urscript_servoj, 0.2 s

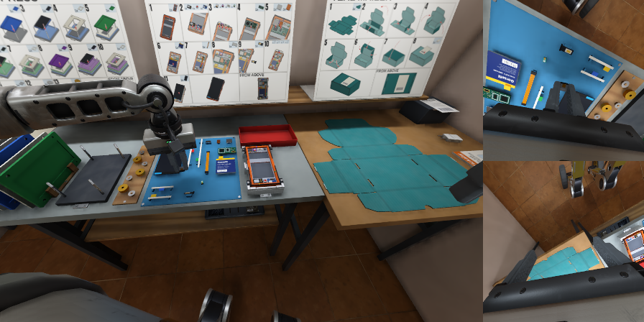R joints 121 69 -86 126 -60 109 -117, 295 -260 247, 0 0 -100, 0 100 0, 110. L joints 88 64 -92 115 -92 88 -98, 393 274 56, -1 1 -100, -52 85 1, 14. Torso joints 355. Base. Head 15 45. Camera 118 21 408, 68 18 -71, 26 -97 0
servoj([2.1204, 1.1993, -1.5087, 2.2050, -1.0492, 1.8982, -2.0405]) # right
rq_move(0) # right
servoj([1.5359, 1.1201, -1.6024, 2.0022, -1.6106, 1.5336, -1.7084]) # left
rq_move(222) # left
set_torso([0.355])
set_base([0.000, 0.000, 0.0000])
set_head([0.2615, 0.7857])

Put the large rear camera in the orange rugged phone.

servoj([2.1196, 1.1998, -1.5092, 2.2055, -1.0499, 1.8973, -2.0409]) # right
servoj([1.5695, 0.9334, -1.6310, 1.8638, -1.5876, 1.5452, -1.7046]) # left
rq_move(228) # left
set_base([0.000, 0.000, -0.0001])
